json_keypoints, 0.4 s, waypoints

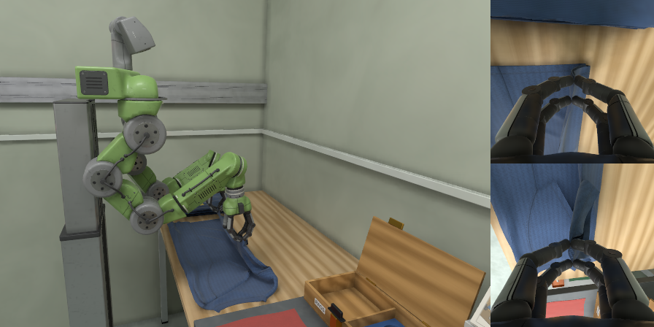R 383 -185 154, 12 0 -99, 99 2 12, 0, tips 18 -9 145, 18 5 143, -18 8 144, -18 -7 144. L 432 312 70, 12 0 -99, 99 3 12, 0, tips 19 9 144, 18 -5 142, -18 -8 143, -18 7 144. Base. Camera 38 -1196 650, 32 92 -22, 94 -33 2
{"right": {"points": [367.6, -184.8, 273.1, 372.6, -185.1, 152.8, 392.5, -184.7, 155.3], "thumb": [17.9, -9.4, 144.6], "index": [18.4, 5.3, 142.9], "middle": [-18.4, 7.7, 143.9], "ring": [-18.4, -7.2, 143.9]}, "left": {"points": [417.7, 312.4, 188.7, 441.9, 312.8, 70.7, 422.1, 312.2, 68.4], "thumb": [18.7, 9.0, 144.1], "index": [18.4, -5.5, 142.4], "middle": [-18.4, -7.8, 143.2], "ring": [-18.4, 6.6, 143.8]}, "base": [0.0, 0.0, 0.000]}

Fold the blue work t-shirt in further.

{"right": {"points": [319.1, -186.6, 242.2, 320.0, -186.6, 121.8, 339.9, -186.2, 123.5], "thumb": [18.2, 11.5, 132.7], "index": [18.4, -20.4, 127.2], "middle": [-18.4, -20.2, 126.3], "ring": [-18.4, 21.6, 125.8]}, "left": {"points": [401.5, 312.1, 178.6, 422.6, 312.9, 60.1, 402.7, 312.3, 58.2], "thumb": [18.6, -10.9, 133.0], "index": [18.4, 19.6, 127.3], "middle": [-18.4, 19.5, 126.9], "ring": [-18.4, -22.3, 125.8]}, "base": [-0.6, 0.0, 0.000]}
